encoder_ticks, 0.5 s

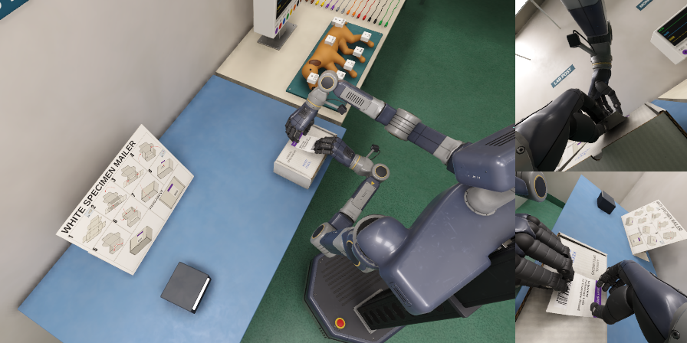R joints -3 73 -44 41 78 -89 -66, 573 57 910, 0 0 -100, -18 98 0, 30, tips 15 25 124, 21 70 125, 4 70 125, -13 70 121, -28 72 109. L joints -14 24 -55 84 -78 -98 80, 502 20 911, 75 43 -50, -45 -23 -87, 0, tips 15 -42 124, 20 -53 124, 5 -53 125, -13 -51 121, -27 -51 109. Torso joints 517. Base. Camera 44 566 1923, 42 -25 -88, -51 -86 0
2018,2880,1542,2512,2932,1040,1294,30,15,25,124,21,70,125,4,70,125,-13,70,121,-28,72,109,1884,2323,1417,3002,1156,931,2960,0,15,-42,124,20,-53,124,5,-53,125,-13,-51,121,-27,-51,109,517,0,0,2048

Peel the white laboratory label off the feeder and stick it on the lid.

2012,2855,1541,2497,2924,1063,1271,30,15,24,124,21,69,125,4,69,125,-13,70,121,-28,72,109,1885,2324,1418,3000,1158,933,2960,0,18,-48,121,21,-48,122,5,-49,123,-13,-51,121,-27,-51,109,517,0,0,2048
